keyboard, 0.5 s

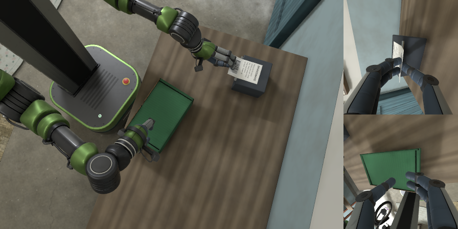R -86 780 104, 19 94 29, -51 35 -78, 21, tips 0 -20 145, 12 18 146, -12 19 147. L 207 843 363, 89 34 -31, -32 94 11, 0, tips 0 8 145, 12 -5 147, -12 -6 146. Base. Camera 929, -1 98 21, 100 1 0

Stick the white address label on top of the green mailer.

L> a15 r44 w4
